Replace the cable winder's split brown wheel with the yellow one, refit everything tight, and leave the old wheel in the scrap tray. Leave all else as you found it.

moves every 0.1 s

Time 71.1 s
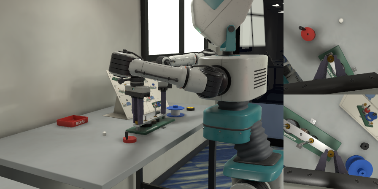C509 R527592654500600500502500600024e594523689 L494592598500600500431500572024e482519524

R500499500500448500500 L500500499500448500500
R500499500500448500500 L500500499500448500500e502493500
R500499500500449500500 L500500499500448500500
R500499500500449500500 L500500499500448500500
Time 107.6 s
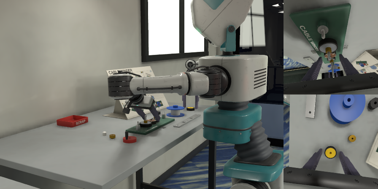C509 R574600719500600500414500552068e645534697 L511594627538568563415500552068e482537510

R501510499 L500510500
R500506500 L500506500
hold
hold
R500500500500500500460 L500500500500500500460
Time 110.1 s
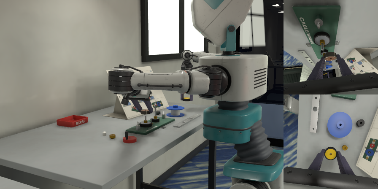C509 R565584706500600501414500552048e638528698 L502583629528568568407500538048e482532508

R472479459 L455496510500482500500
R472481458 L455498509500482500500e500491504
R471483457 L455500509500481500500e500490505
R471485457 L455500509501481501500e500490507
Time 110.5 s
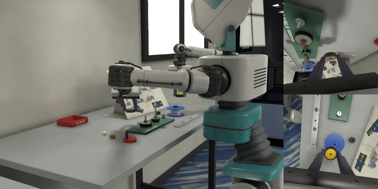C509 R552575687500600500414500552048e625523697 L482582633508568573401501510048e482529510

R471487457e465487493 L455502508500481501500
R471489456e464485490 L455502508500481500500
R470490456 L455502508500481500500
R470492456 L455503507500482501500
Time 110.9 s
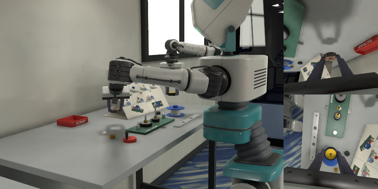C509 R541571670500600500414500552048e608517693 L465583637490568572401501485048e482526515

R470493456 L455504507500482501500
R470495455 L455504507500481500500
R470497455 L455504506500481500500
R470500456 L456505506500481501500
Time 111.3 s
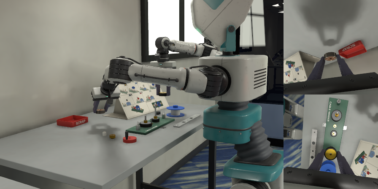C509 R526568648500600500414500552048e590513684 L442585640468568565410500455048e481525524

R470503456e464494471 L456505506500481501500e501500529
R471509457 L456505506500481500500e503501531
R474516461 L456505506500481500500e505504534
R482524473 L456506505500481500500
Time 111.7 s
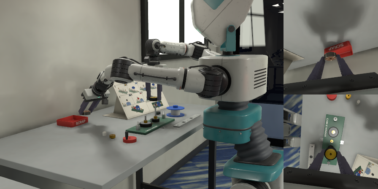C509 R513572629501600500414500552048e574513671 L423587643450568554427500432048e483526538

R490530485 L459505505500482501500
R496533495 L468504505500486501500
R499532499 L477503503500490500500
R500527500 L488502501500494500500
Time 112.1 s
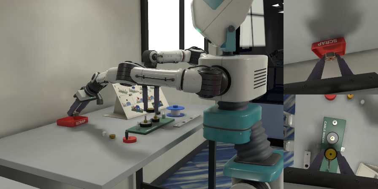C509 R510584625500600500414500552048e571520669 L409589645440568542442500419048e486531553

R500521500
R501511500
R500503500
hold
hold
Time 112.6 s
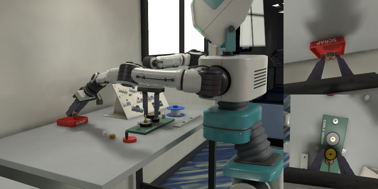C509 R510592625500600500414500552048e570522670 L407589645439568540445500417048e487532554

hold
R500501500
R500502501
R500503501
R500504500
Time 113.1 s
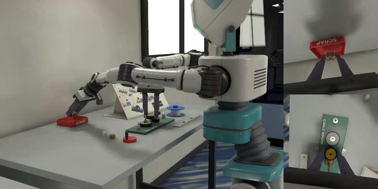C509 R510593625500600500414500552048e570523670 L407589645439568540445500417048e487532554

R500505499
R500506500
R500506500
R500505500
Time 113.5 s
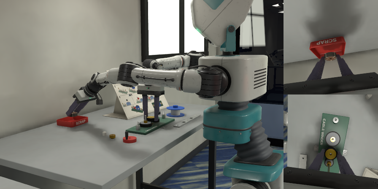C509 R510595625500600500414500552048e570524670 L407589645439568540445500417048e487532554

R500505500
R500505500
R500505500
R500505500
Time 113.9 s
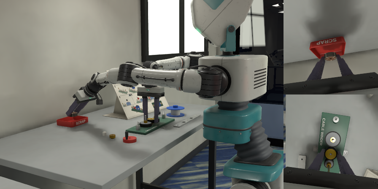C509 R510597625500600500414500552048e570525670 L407589645439568540445500417048e487532554

R500505500
R500505500
hold
hold
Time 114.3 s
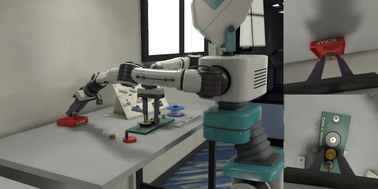C509 R510599625500600500414500552048e570526670 L407589645439568540445500417048e487532554

R500501500500500500516 L501511501
L501522503
L500525502
L500520500500500500510
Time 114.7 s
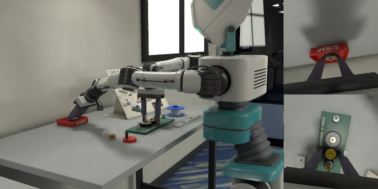C509 R510599625500600500414500552064e570526670 L407598646439568540445500417048e487536556

L501511500
hold
hold
R500500500 L500499500
